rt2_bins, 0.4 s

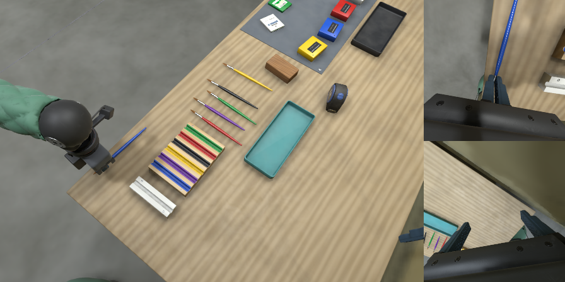R 864 142 246, 0 0 -100, 0 -100 0, 110. L 329 480 13, -1 0 -100, 66 -75 -1, 5. Camera 548 190 679, 9 43 -90, 99 -14 3

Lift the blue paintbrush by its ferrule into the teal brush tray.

0 128 128 128 128 128 128 0 128 128 159 128 128 128 254
